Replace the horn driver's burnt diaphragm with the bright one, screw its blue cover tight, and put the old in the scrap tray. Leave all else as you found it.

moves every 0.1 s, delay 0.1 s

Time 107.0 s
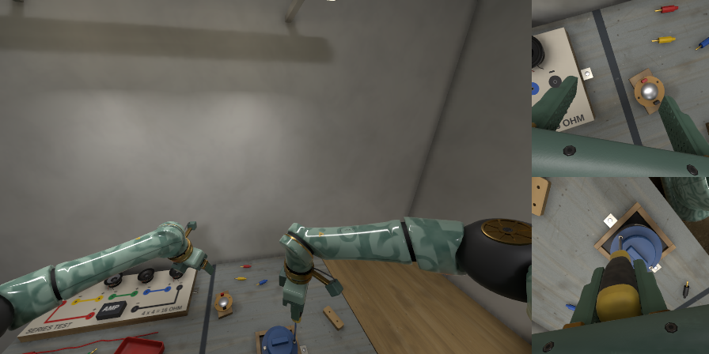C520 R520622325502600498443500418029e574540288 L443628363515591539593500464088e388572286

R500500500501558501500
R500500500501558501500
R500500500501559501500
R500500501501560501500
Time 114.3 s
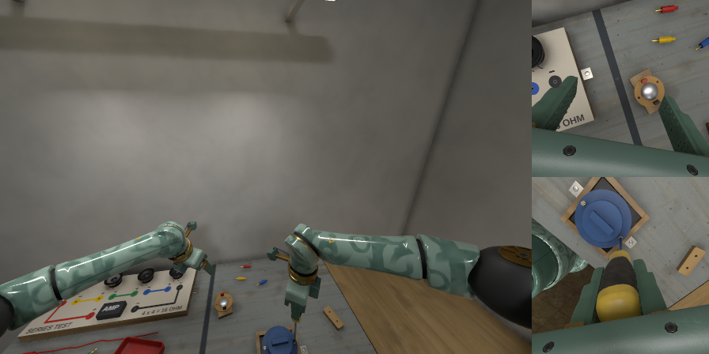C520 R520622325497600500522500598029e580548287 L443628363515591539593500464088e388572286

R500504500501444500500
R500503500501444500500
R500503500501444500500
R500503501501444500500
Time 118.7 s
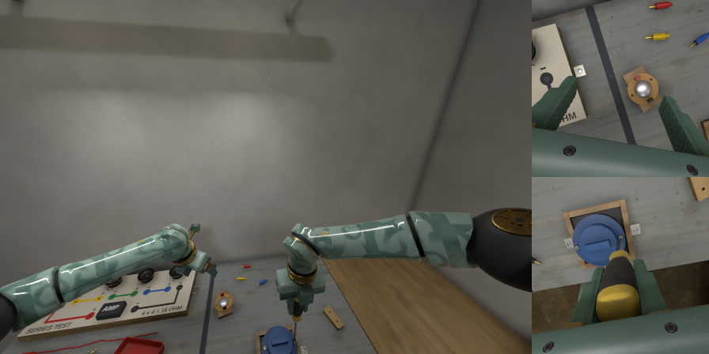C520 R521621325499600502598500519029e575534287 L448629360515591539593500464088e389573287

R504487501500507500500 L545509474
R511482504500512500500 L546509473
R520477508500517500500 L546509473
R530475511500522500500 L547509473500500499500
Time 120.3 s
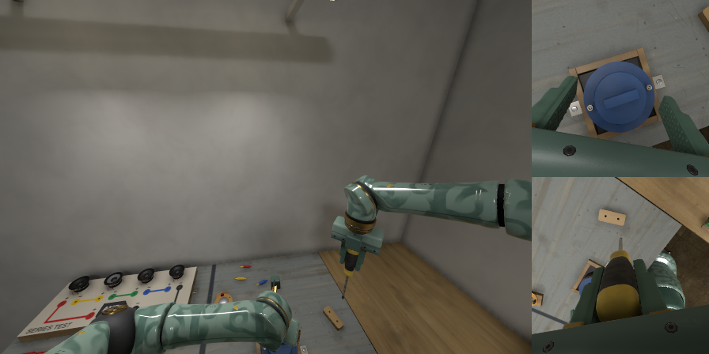C520 R558599340501600502581500442029e592525279 L510643323515591539593500464088e429594295

L500499500
L500500500501501499497
L501504499
L502509498500500500500
L503516497
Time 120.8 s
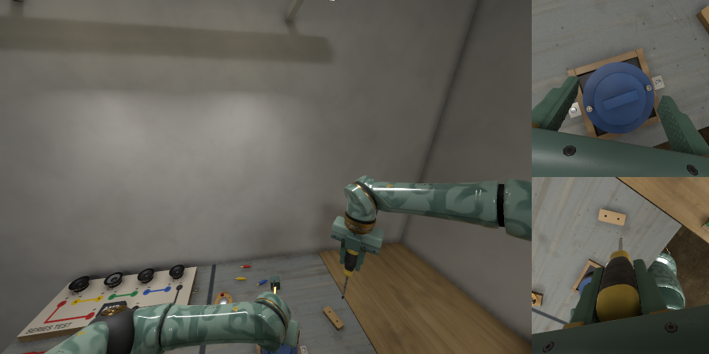C520 R558599340501600502582500442029e592525279 L510644323516590540593500464085e429595295

L503520497
L502521498
R500499499 L501519499
L500514499
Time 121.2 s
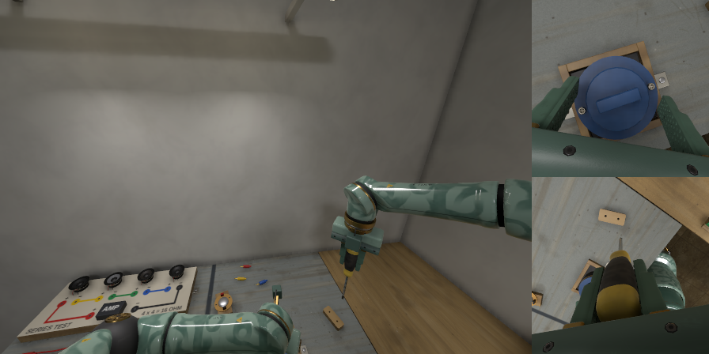C520 R558599340501600502582500442029e592525279 L511652323515591539593500464085e431597293

L500508499
hold
hold
hold
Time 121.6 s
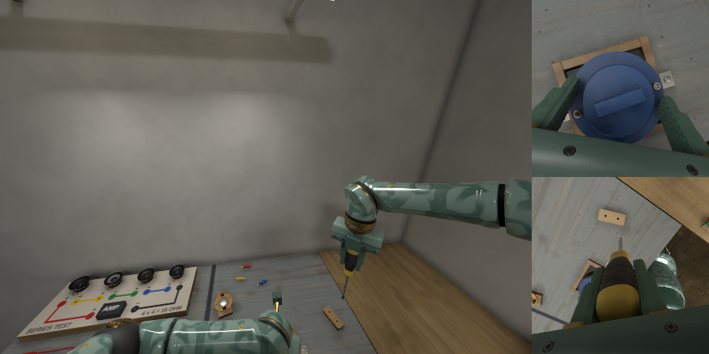C520 R558599340501600502582500442029e592525278 L511656323515591539593500464085e431599292

L500500500500500500460
L500500500500500500460
L500499500500500500460
L500499500500500500490
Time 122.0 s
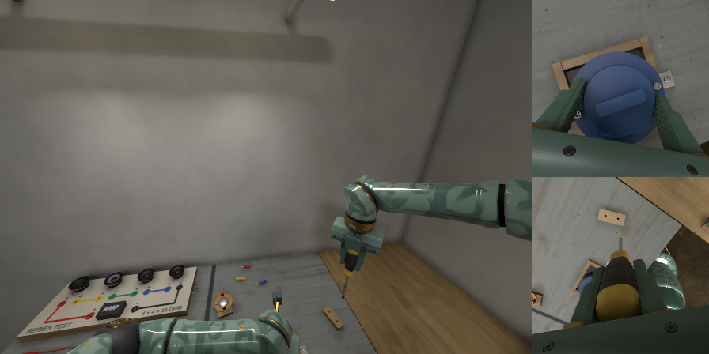C520 R558599340501600502582500442029e592525278 L511656323515591539593500464072e431599292

L500499500501500500490
L500497499501500500490
L500496499
L499496500
L499497500
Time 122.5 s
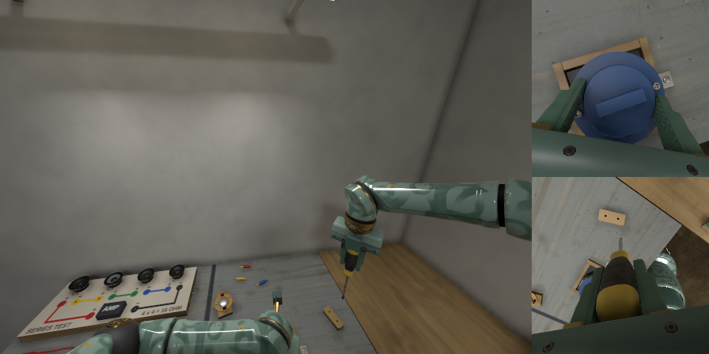C520 R558599340501600502582500442029e592525278 L511655323515590540593500464072e431598292

L500497499500500500500
L500496499
hold
L500496499
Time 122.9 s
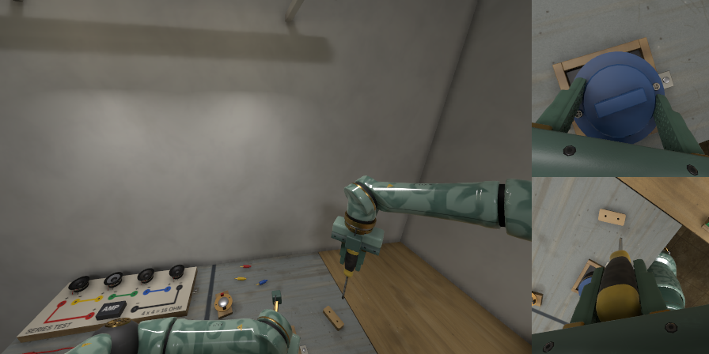C520 R558599340501600502582500442029e592525278 L511655322516590540593499464072e430598292

hold
hold
hold
hold
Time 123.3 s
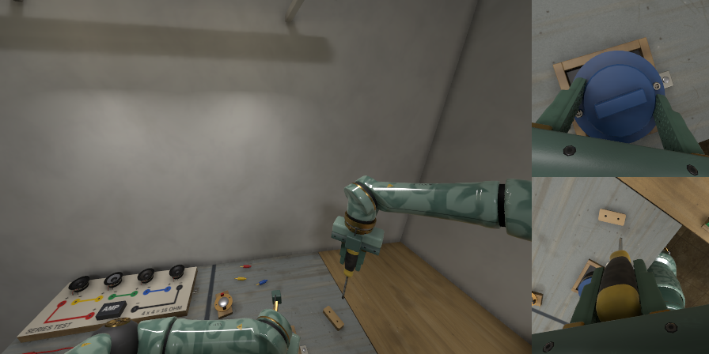C520 R558599340501600502582500442029e592525278 L511654323516590540593499464072e431598292

hold
hold
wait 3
L500496500500500500508
L500492500
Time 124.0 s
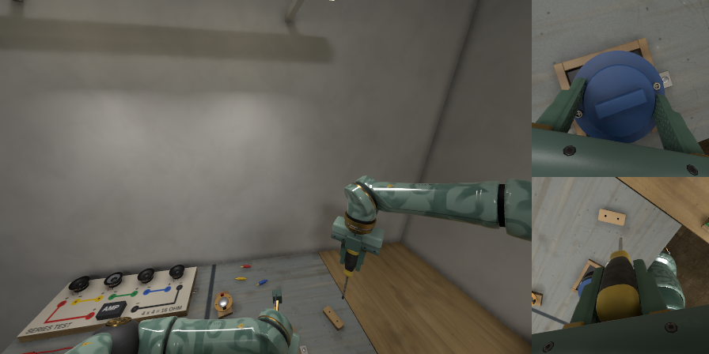C520 R558599340501600502582500442029e592525278 L511654322516590540593500464072e431598292

L499487501
L499483504499499500500
L498483512498499500500
L496487520497500500500
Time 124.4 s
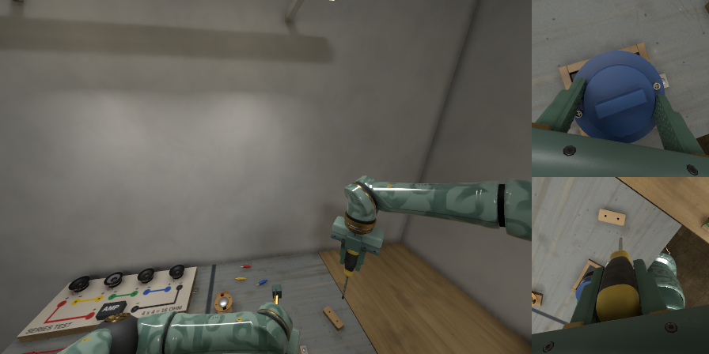C520 R558599340501600502582500442029e592525279 L511649324516591539593499464072e430595295

L494493530495501500500
L493497538493500500500
L492500542493500500500
L492503540494500500500
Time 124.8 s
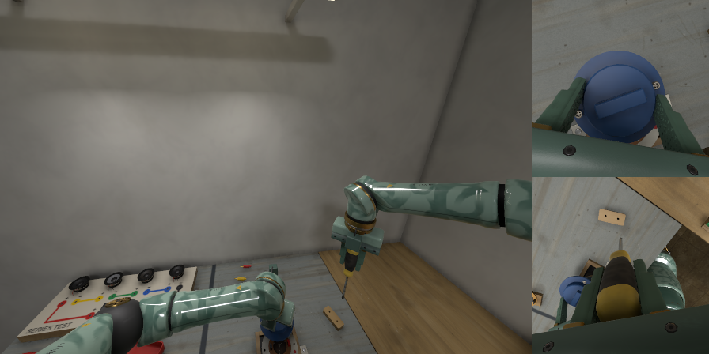C520 R558599340501600502582500442029e592525278 L509646336515593532593497464072e431591298

L493507534495500500500
L495513524496501500500
L497520512498501500500
L499526503499500500500
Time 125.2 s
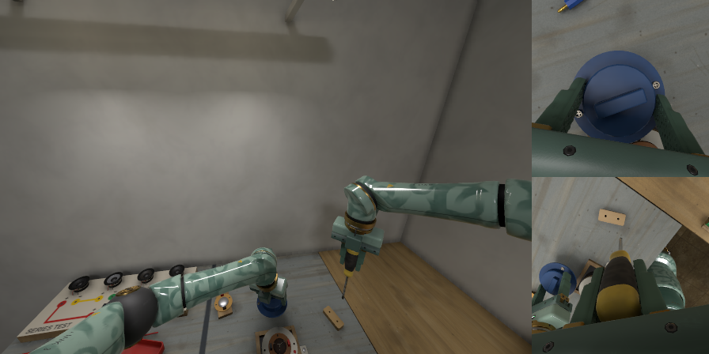C520 R558599340501600502582500442029e592525278 L506651352516596523593494464072e437588300

L499527496
L500524494
L501519494
L500514496
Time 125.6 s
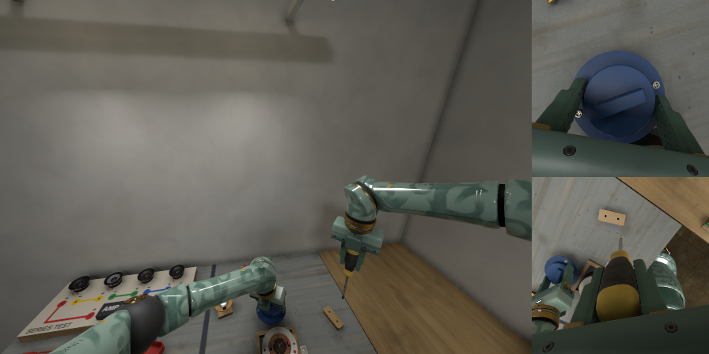C520 R558599340501600502582500442029e592525278 L506662351515596523593494464072e440592298

L500508497
L500504497
hold
hold
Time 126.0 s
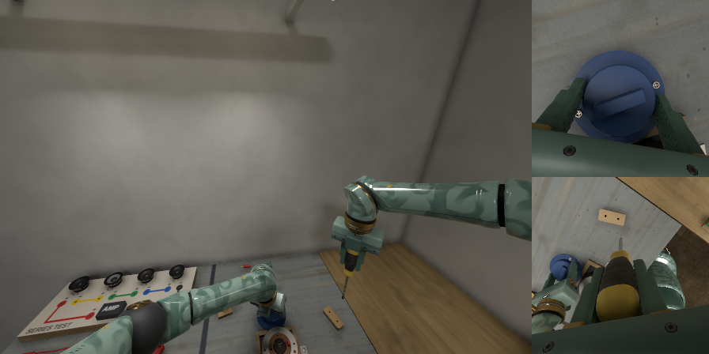C520 R558599340501600502582500442029e592525278 L506666350516596523593493464072e440593297

L500499500
hold
L500500500500500500510
L500500499500500500504
L500499499
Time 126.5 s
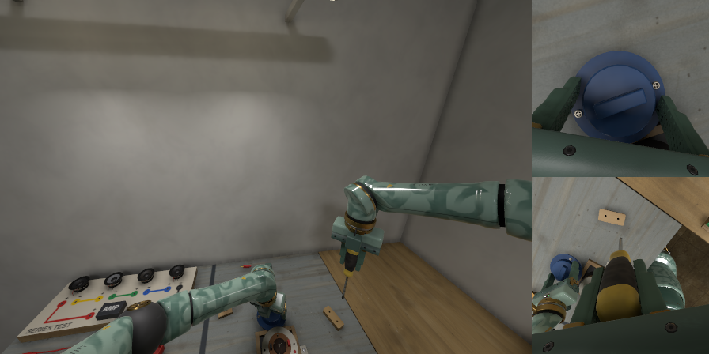C520 R558599340501600502582500442029e592525278 L506666350516596523593493464076e440593297

hold
L500499500500500500508
L500496500
L500490499
L500482498501499500500
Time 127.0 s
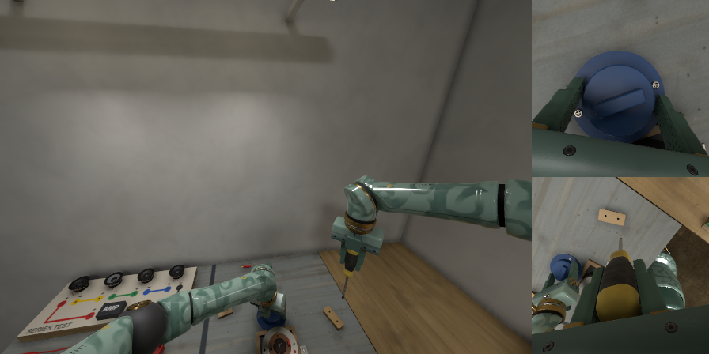C520 R558599340501600502582500442029e592525278 L506665350515596523593494464076e440593297

L500476497501496500500
L501472490502491501497
L503471480504486502500
L505474468506481502500
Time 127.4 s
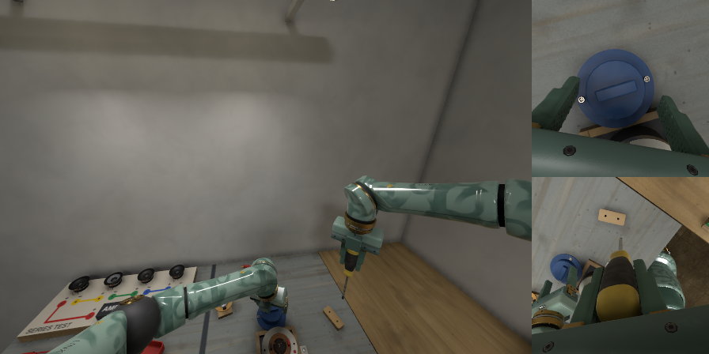C520 R558599340501600502582500442029e592525278 L507654347512596527596495473082e436591299

L507480458507477502500
L508486456507477502500
L508490459507480502500
L505494470505485501497
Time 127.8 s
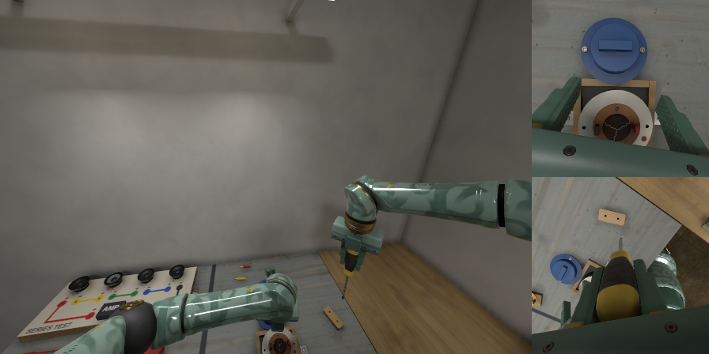C520 R558599340501600502582500442029e592525279 L509647332501593537600499501082e437594297

L503497480503490500500
L502499489
L501500496501499501500
hold
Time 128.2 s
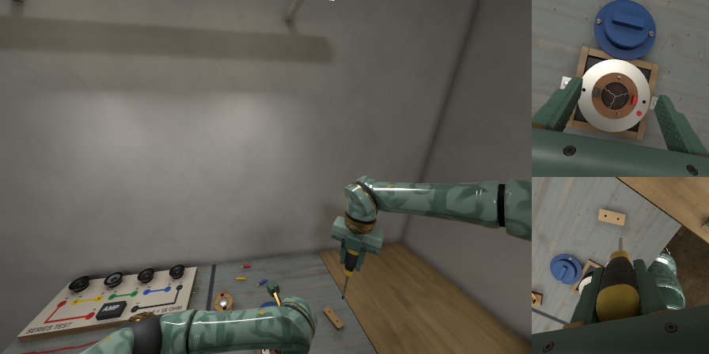C520 R558599340501600502582500442029e592525279 L511645323494591542599499516079e442597294

hold
hold
hold
L500504499499500500497
L500509499
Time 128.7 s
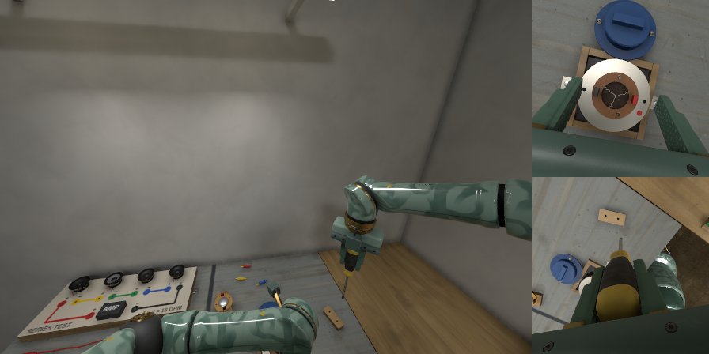C520 R558599340501600502582500442029e592525278 L511646323493591542599500516079e442597294

L499515499
L499519499500501500497
L499520499
L500518499500500500497
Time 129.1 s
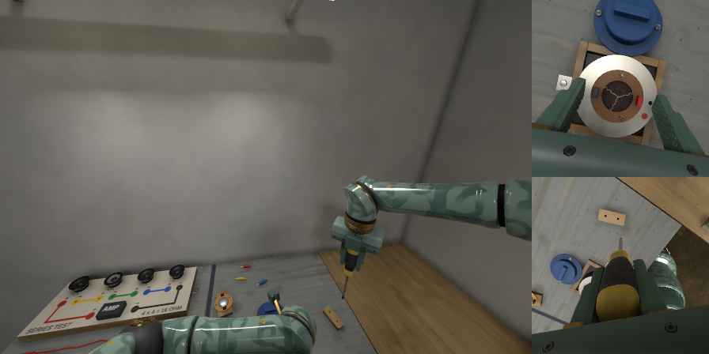C520 R558599340501600502582500442029e592525278 L510653322493591541599500515073e442599292

L500512499
L500506500
hold
hold
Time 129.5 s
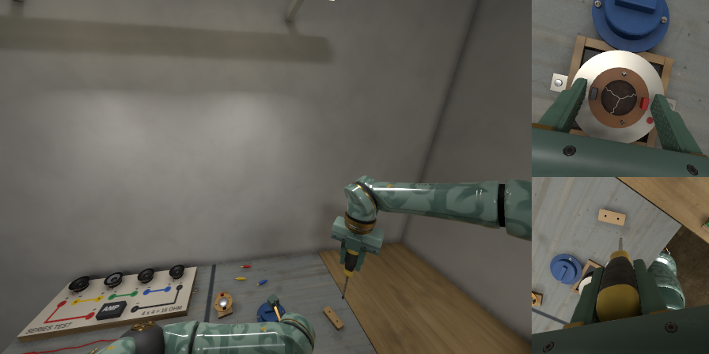C520 R558599340501600502582500442029e592525278 L510657323493591541599500516070e442600291

L500500499
L500500499500500500497
hold
L500499499500500500497
hold
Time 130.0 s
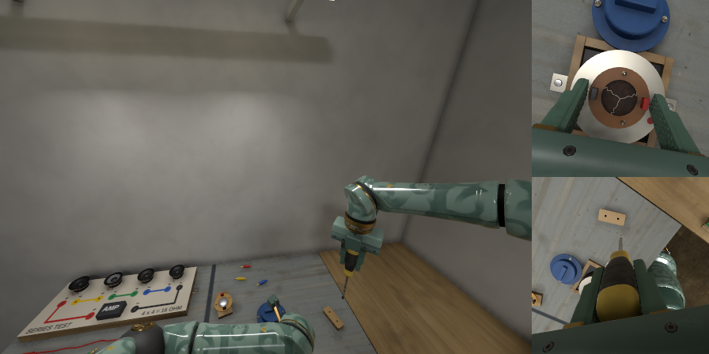C520 R558599340501600502582500442029e592525278 L511657322493591541599500516065e442600291

L500500500500500500497
hold
L499500500500500500497
hold
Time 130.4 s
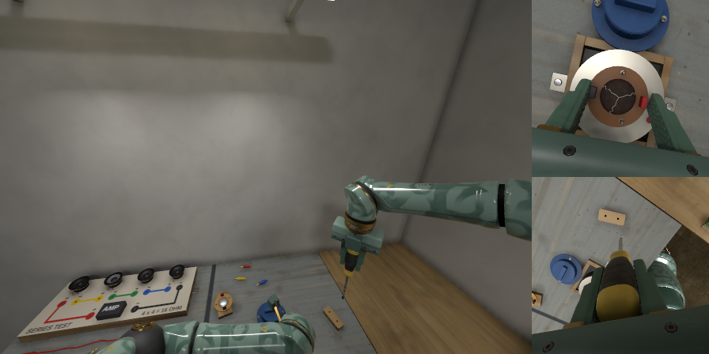C520 R558599340501600502582500442029e592525279 L511657322493591541599500516061e442600292

L500500500500500500497
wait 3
L500497500
L499493500
L498487500
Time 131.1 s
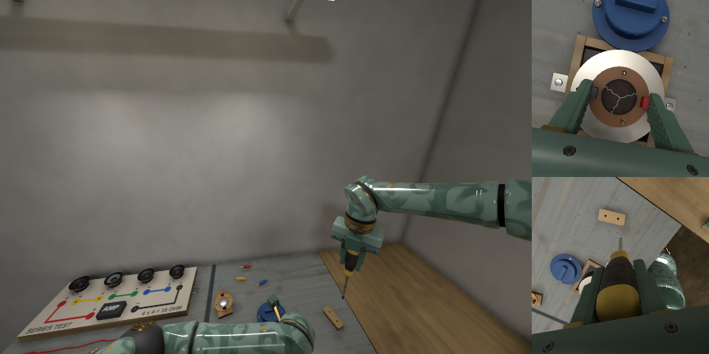C520 R558599340501600502582500442029e592525278 L511656322493591541599500516058e442600292

L495483500
L485481499500499500500
L474482498500497500500
L462486498500496500500
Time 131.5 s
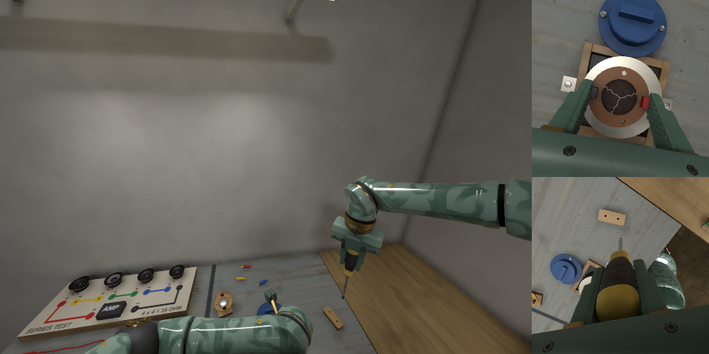C520 R558599340501600502582500442029e592525278 L507650322493591541599500516058e438599293

L451489498500495500500
L445493497500495500500
L441495497500494500500
L440497497500494501500
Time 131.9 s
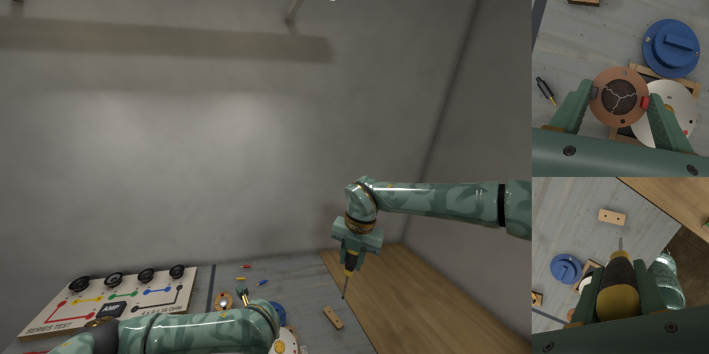C520 R558599340501600502582500442029e592525278 L488645322491591541597499523058e420596291

L441499498500494501500
L441502498500495500500
L441503497500495500500
L442505497500495501500
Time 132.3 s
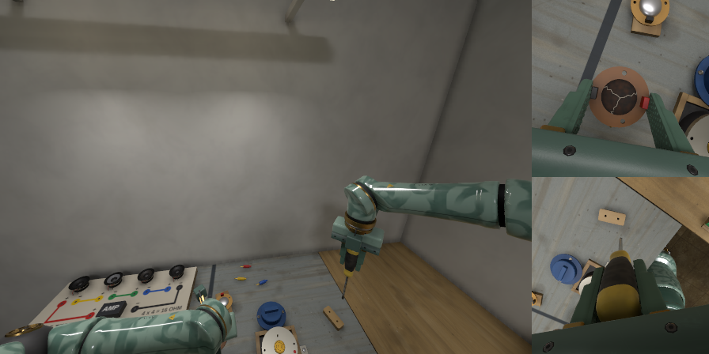C520 R558599340501600502582500442029e592525278 L462645321488591540595499531058e398590284

L443507498500494501500
L443509497500494500500
L442511497500495500500
L442512497500495501500
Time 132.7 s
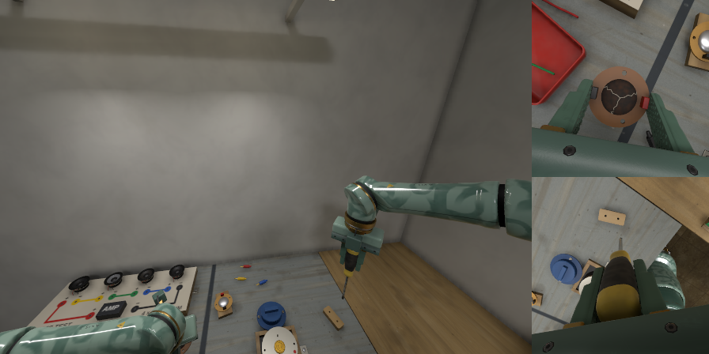C520 R558599340501600502582500442029e592525278 L434649320484591539592499540058e377576270

L445513498500495501500
L451513498500495500500
L458512498500496500500
L470509498500497500500
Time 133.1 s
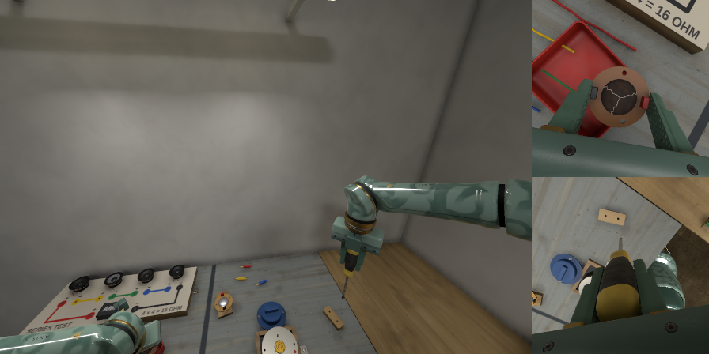C520 R558599340501600502582500442029e592525278 L411655319481591537589500546058e370567262

L481506499
L491503499
L497500499
hold
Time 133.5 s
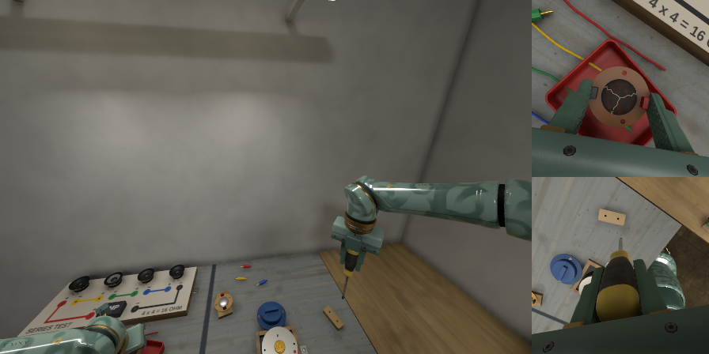C520 R558599340501600502582500442029e592525278 L404657319480591537588500548058e369565261

hold
L501501498
L503503496
L503507495499499500500
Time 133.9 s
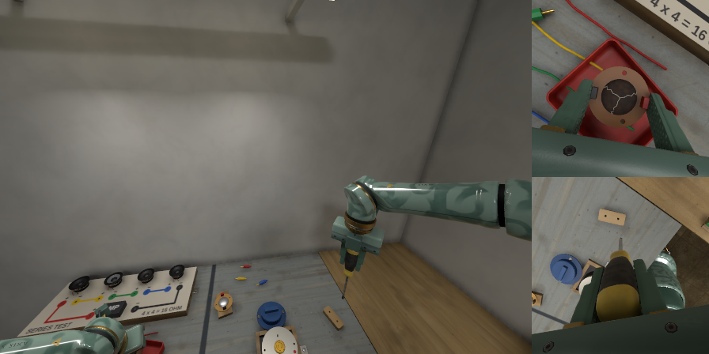C520 R558599340501600502582500442029e592525278 L405658318480591537588500548058e369565261

L503510495
L503513495
L502515496
L501514498
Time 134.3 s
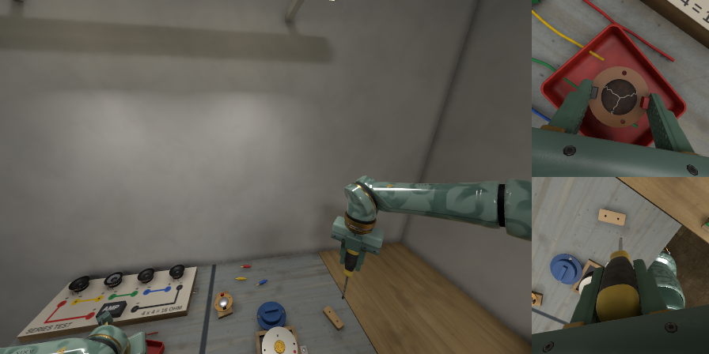C520 R558599340501600502582500442029e592525279 L406663316480591536587500549058e371569261

L501511499
L500507500
L500504500
L500501499
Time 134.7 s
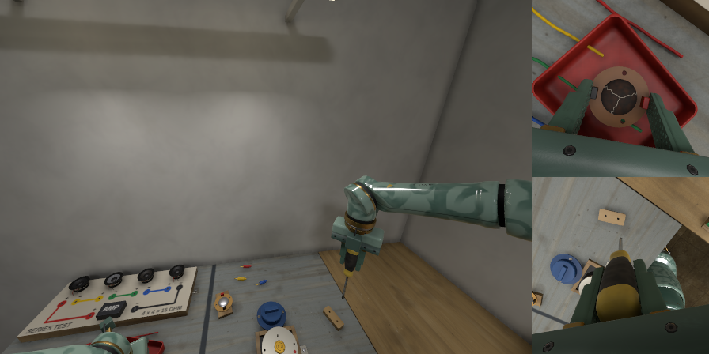C520 R558599340501600502582500442029e592525278 L406667316480591536587500549058e372571262

hold
hold
hold
L500500500500500500508
hold
